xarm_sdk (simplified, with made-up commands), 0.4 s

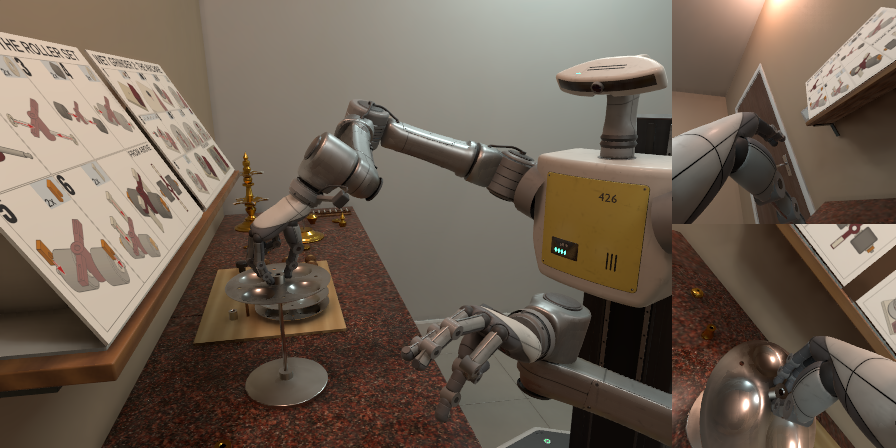R 735 -205 236, -4 -16 -99, 98 -21 -1, 18, tips 16 32 134, 27 66 136, 7 66 136, -11 47 60. L 722 213 237, 89 2 -46, -44 -23 -87, 104, tips 9 10 133, 25 -111 135, 7 -113 136, -11 -44 71. Base. Camera 1027 575 558, -46 -85 -27, -87 49 -5
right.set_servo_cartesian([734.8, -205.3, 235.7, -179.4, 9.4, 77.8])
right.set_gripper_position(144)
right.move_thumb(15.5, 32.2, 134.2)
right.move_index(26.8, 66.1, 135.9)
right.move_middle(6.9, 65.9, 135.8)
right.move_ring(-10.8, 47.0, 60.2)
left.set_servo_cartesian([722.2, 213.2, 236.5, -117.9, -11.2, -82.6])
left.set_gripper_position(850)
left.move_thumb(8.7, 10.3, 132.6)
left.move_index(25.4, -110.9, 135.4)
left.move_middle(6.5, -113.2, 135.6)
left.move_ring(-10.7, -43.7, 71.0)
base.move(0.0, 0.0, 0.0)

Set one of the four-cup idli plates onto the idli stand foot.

right.set_servo_cartesian([734.8, -206.1, 214.4, -180.0, 9.4, 77.7])
right.set_gripper_position(22)
right.move_thumb(16.5, 53.3, 127.7)
right.move_index(23.7, 52.5, 131.8)
right.move_middle(6.5, 58.4, 132.6)
right.move_ring(-10.8, 47.1, 60.2)
left.set_servo_cartesian([722.1, 213.2, 236.6, -117.8, -11.1, -82.6])
left.move_thumb(8.6, 10.3, 133.1)
left.move_index(26.1, -112.8, 134.6)
left.move_middle(6.1, -112.7, 135.8)
left.move_ring(-10.7, -43.6, 70.8)
